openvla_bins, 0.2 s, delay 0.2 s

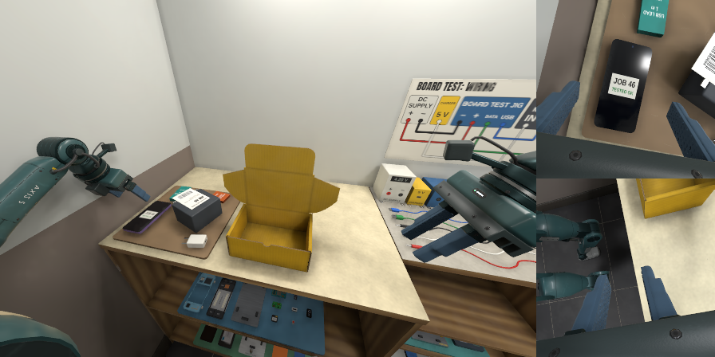R 248 106 296, -49 69 53, 22 -49 84, 35. L -441 54 575, 9 55 83, 98 11 -18, 97. Base. Camera 470, 0 -86 -51

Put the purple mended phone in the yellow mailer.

128 128 128 128 128 128 81 130 146 147 128 129 129 225 128 128 128
